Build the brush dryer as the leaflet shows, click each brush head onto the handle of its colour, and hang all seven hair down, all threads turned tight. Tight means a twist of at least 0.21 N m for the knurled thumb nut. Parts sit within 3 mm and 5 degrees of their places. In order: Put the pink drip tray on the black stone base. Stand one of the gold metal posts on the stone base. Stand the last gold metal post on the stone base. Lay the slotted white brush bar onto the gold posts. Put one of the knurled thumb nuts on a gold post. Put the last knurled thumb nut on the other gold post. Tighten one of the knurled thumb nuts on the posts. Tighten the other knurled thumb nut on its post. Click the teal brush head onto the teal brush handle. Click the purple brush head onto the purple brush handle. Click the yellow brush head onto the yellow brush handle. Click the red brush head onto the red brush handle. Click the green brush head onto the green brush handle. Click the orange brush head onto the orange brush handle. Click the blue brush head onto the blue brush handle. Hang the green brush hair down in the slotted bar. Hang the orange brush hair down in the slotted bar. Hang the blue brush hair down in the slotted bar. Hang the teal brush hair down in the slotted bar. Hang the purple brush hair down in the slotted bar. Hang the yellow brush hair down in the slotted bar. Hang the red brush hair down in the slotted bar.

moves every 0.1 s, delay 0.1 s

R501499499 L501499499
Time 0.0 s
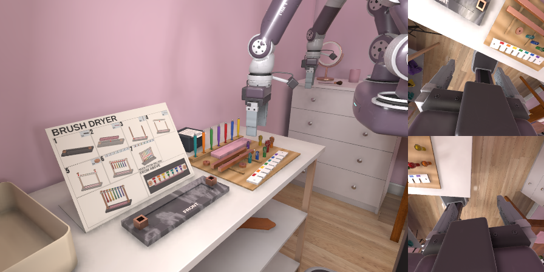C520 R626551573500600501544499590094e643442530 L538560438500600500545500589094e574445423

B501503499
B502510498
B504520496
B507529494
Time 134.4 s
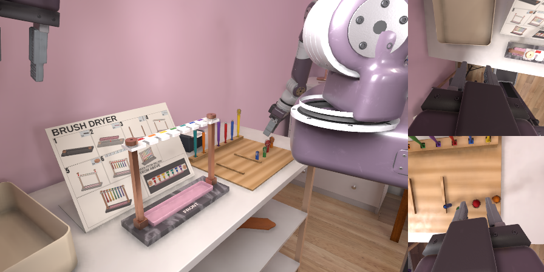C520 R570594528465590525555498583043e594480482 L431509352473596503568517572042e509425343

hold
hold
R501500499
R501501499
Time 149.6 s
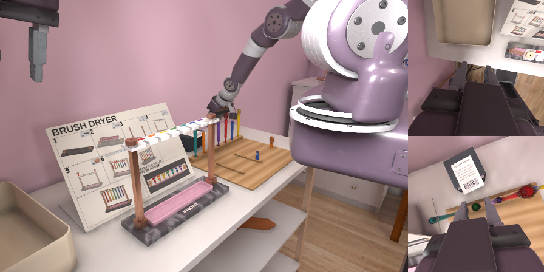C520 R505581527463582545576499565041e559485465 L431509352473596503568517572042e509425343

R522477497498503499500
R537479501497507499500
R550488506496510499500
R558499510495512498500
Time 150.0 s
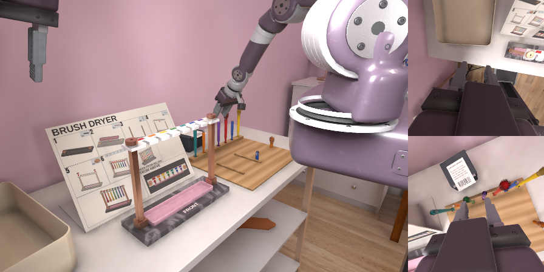C520 R516572527466583545580500560041e564475464 L431509351473596503568516572042e509425343

R562507512495513497500
R561513513495513497500
R561518512495513498500
R560520511496513498500
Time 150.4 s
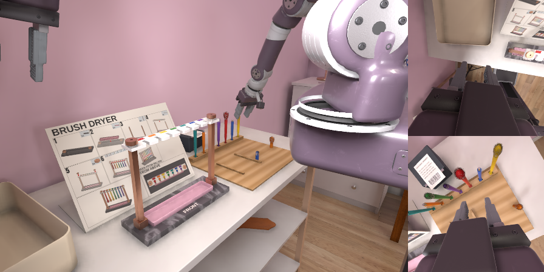C520 R542576532477587544590501544041e573470469 L431509351473596503568516572042e509425343

R557523511497512498500
R553525510497512498500
R546524509498510498500
R538522507499508498500
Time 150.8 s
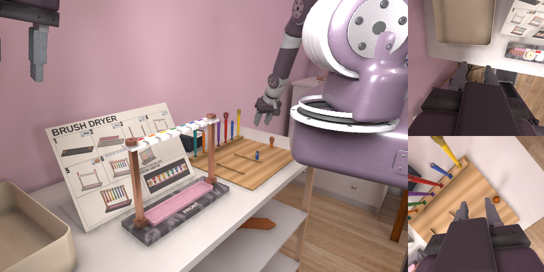C520 R564587537486589543596501528041e582475476 L431509352473596503568516572042e509425343

R530519506499506498500
R523515504499505499500
R516510503500504499500
R510506502
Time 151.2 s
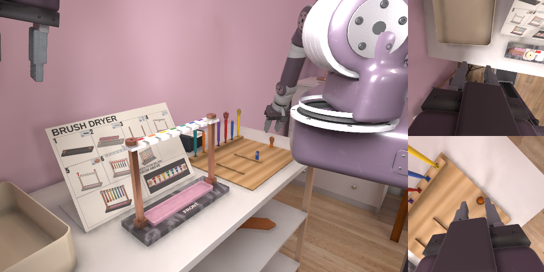C520 R576595539491590542598500520041e588483478 L431509352473596503568516572042e509425343

R506502500500501500500
hold
hold
hold
R500505501
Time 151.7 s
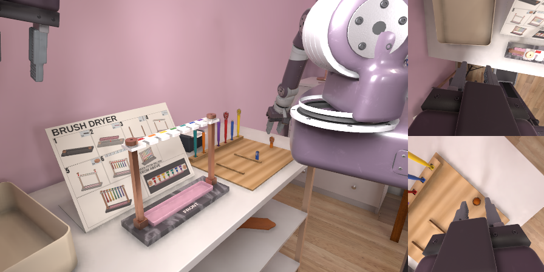C520 R577596539492590542598500519041e589486478 L431509352473596503568517572042e509425343

R500512502
R500519502
R500522503
R500517502501500500500
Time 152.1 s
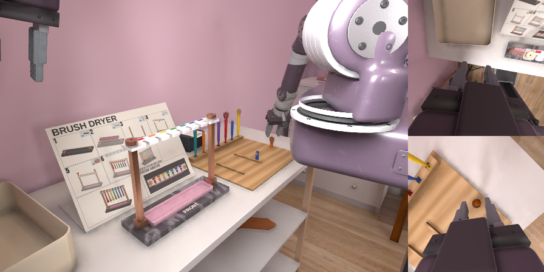C520 R577603540492591542598500519041e589493480 L431509352473596503568516572042e509425343

R501511501
R501507500
R501505501
R500503500
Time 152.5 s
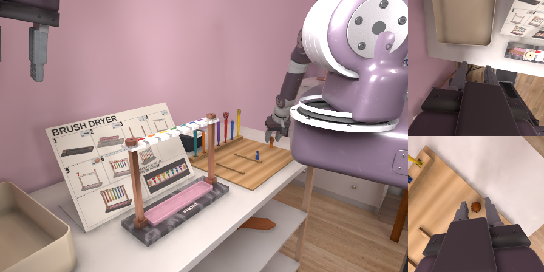C520 R577607541492590542598500519041e589498479 L431509352473596503568517572042e509425343

hold
hold
hold
R501499500500500500460
hold
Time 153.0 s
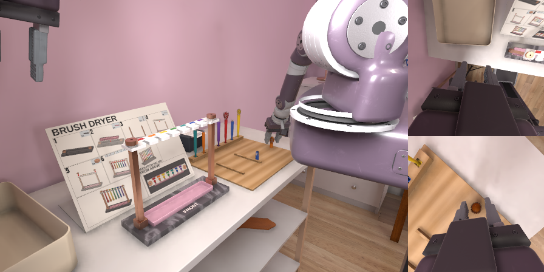C520 R577609541492590543598500519041e589499479 L431509352473596503568517572042e509425343

hold
hold
R499493498
R495483497500499500500
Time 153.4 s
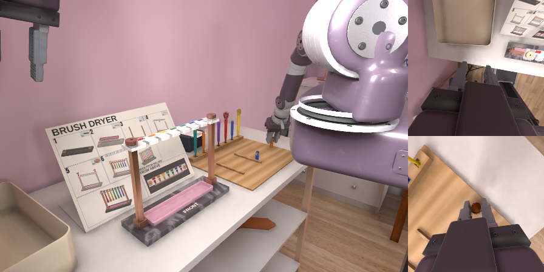C520 R577609542492590542598499519026e589499479 L431509352473596503568517572042e509425343

R484475495500496500500
R468474490499493500500
R455474486499490500500
R448474484499489500500
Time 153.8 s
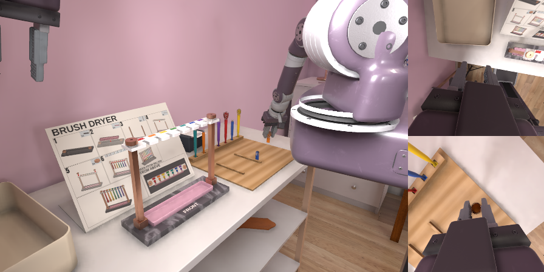C520 R570600539490590542597499524026e585491477 L431509352473596503568517572042e509425343

R445475483499488500500
R444477482499487500500
R445478482499487500500
R444478482499488500500
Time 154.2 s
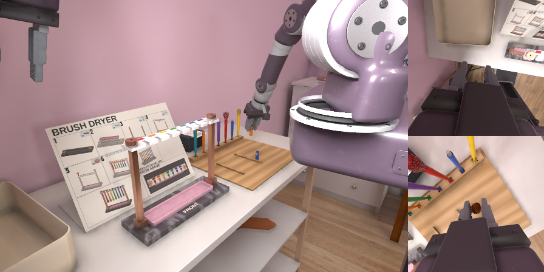C520 R547589533484591539591499540026e574481473 L431509352473596503568517572042e509425343

R444479482500488501500e474488490
R443479482500487501500e475491488
R445480483500487501500e477494489
R447482483500488501500
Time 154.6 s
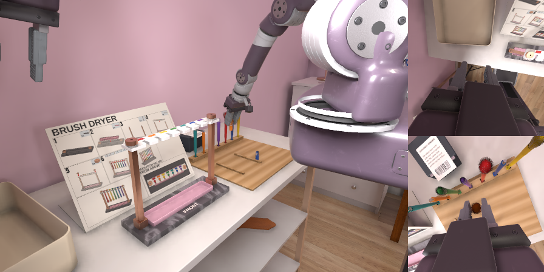C520 R523581526478591535583499556026e563476469 L431509352473596503568517572042e509425343

R452485485500489501500
R457487486500490501500
R466493489500493502500
R480502493501496501500
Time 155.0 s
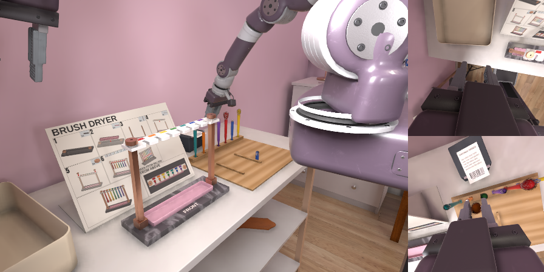C520 R502574519472591531572499569026e555475465 L431509351473596503568517572042e509425343

R492506497501498501500
R498503499500499501500
hold
hold
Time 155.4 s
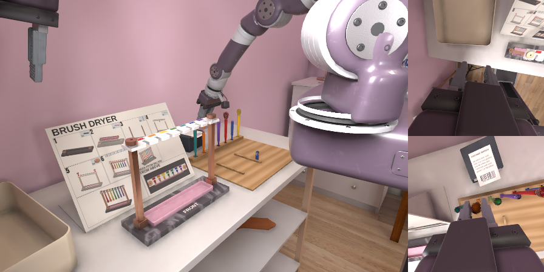C520 R496576517470590530569499572026e552477464 L431509351473596503568516572042e509425343

hold
R501504500501500502500
R501508500502500503500
R501509500
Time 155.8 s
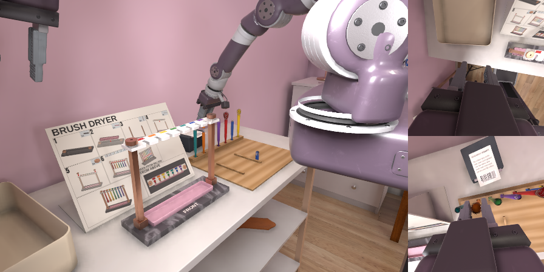C520 R496576517469590531569500572026e552478464 L431509351473596503568516572042e509425343

R501507500
R502507499
R502508499
R502510499
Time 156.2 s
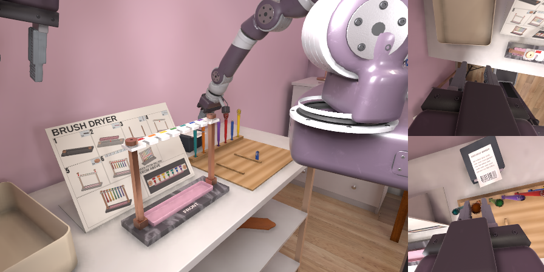C520 R496579518467589532569500572026e552480465 L431509351473596503568516572042e509425343

R502511499
R503511498
R502506499
R503501499
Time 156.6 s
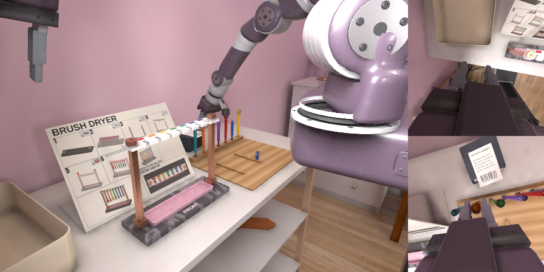C520 R496581518466588532569500572026e551482465 L431509351473596503568516572042e509425343

R502496499
hold
R501499499
R502500499
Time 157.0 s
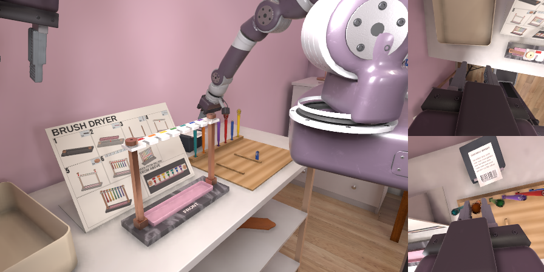C520 R496580518467589532569500572026e552481465 L431509352473596503568516572042e509425343

hold
hold
R501500500
hold
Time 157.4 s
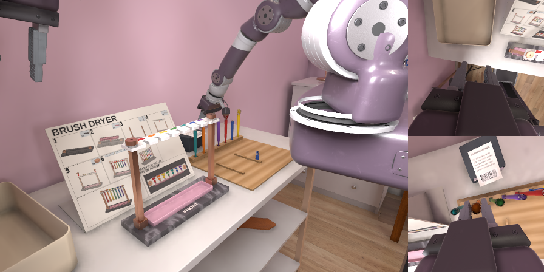C520 R496581517467589532569500572026e552481465 L431509351473596503568516572042e509425343

hold
R501499499500500500510
R501499499500500500509
hold
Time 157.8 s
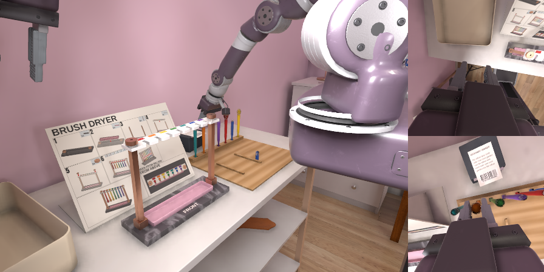C520 R496581517467589532569500572035e552481465 L431509351473596503568516572042e509425343

hold
R502497500
R503489498
R506480493499501500500
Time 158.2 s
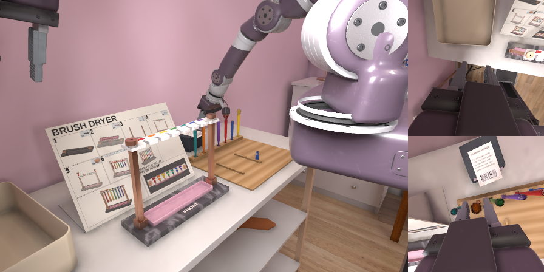C520 R497580517467589532569500572035e552481465 L431509351473596503568516572042e509425343

R514476480494505496500
R523479467488510492500
R535493465487515494500
R544509470491518500500
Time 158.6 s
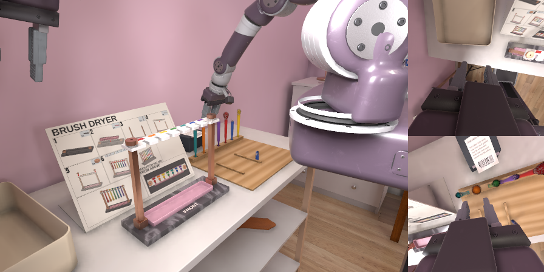C520 R504571508476594525577503564035e554470461 L431509351473596503568516572042e509425343

R544517482502517512500e524496490 Le499500500
R542519492513515519500
R547523498514515515500
R553527501509517506500
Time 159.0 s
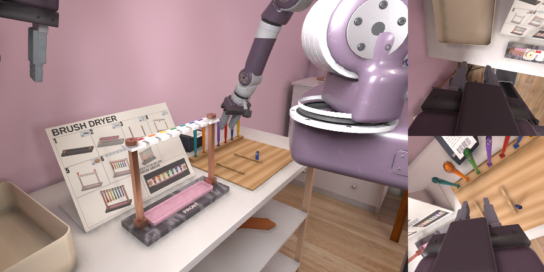C520 R525581501466585540589516543035e565469456 L431509351473596503568516572042e509425343

R551530504503517497500
R546529506498514491500
R540527506496512490500
R533522506496509491500
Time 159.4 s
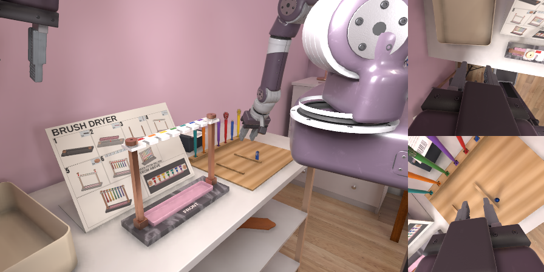C520 R542592503479587545596510525035e567475460 L431509352473596503568516572042e509425344

R526517505497507493500
R520512504498505495500
R513508502499504497500
R509506501499503498500
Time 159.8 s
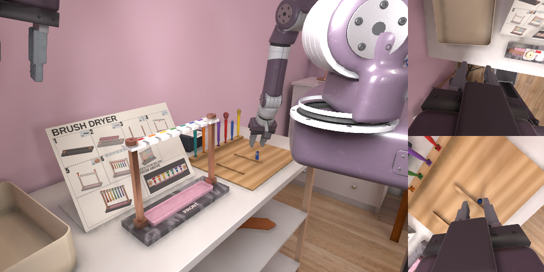C520 R552599505491590543599502515035e567480466 L431509352473596503568517572042e509425343

R505503501
R502500500500500499500
hold
hold
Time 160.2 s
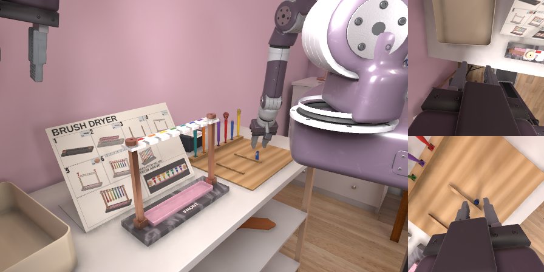C520 R554600506494590543599501513035e567481467 L431509352473596503568516572042e509425343

R500505501500500500495
R500512502
R500516502
R500516503500500500500
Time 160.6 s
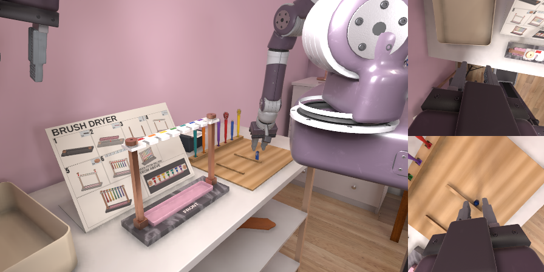C520 R554604506494590542599501513030e567484468 L431509351473596503568516572042e509425343

R500512502
R501508500
R500506500500500500500
R500505500
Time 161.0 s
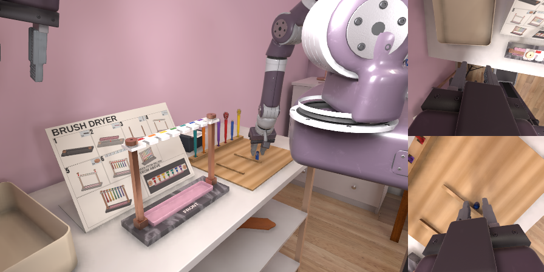C520 R553609507494590542599500513030e566489469 L431509352473596503568517572042e509425343

R500503500
hold
hold
hold
R501499499500500500470
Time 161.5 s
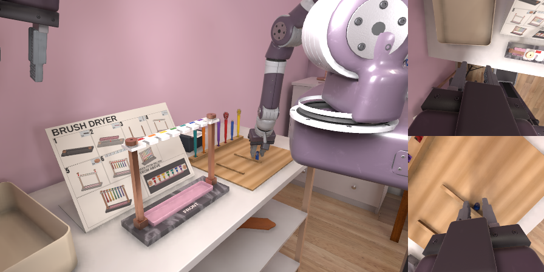C520 R553611508494590542599500513030e566491469 L431509352473596503568516572042e509425343

hold
R501499500
R501500500
R500494501
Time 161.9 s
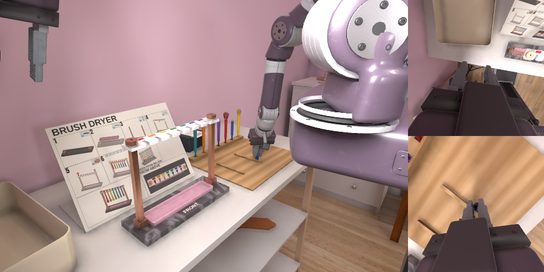C520 R553611508494590542599500513013e566491470 L431509351473596503568516572042e509425343

R499484503500499500500
R495474513499495500500
R489469526499490500500
R485468537499486500500
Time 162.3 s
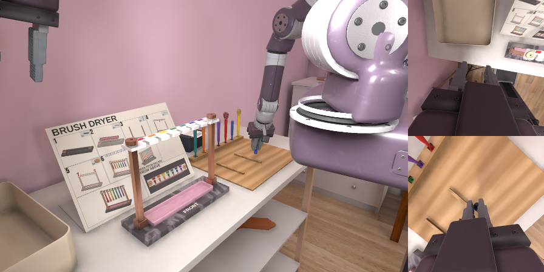C520 R551603512492591541598500519013e567485470 L431509351473596503568516572042e509425343

R482468543499483499500
R480468546499482500500
R480469546499482500500
R480470546500482501500
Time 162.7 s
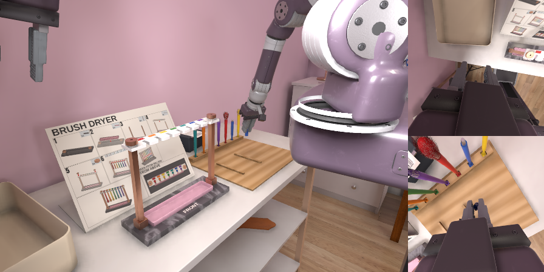C520 R542587533482592536589500546013e569475480 L431509352473596503568516572042e509425343

R479471547501481501500
R480473545502482501500
R482477540502484502500
R486487530502489502500
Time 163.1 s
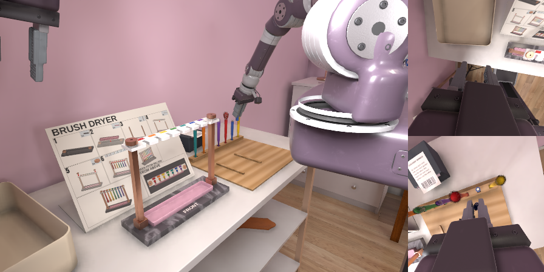C520 R535578550474591531575499566013e570477485 L431509352473596503568517572042e509425343

R492499518501493501500
R496505508501497501500
hold
hold
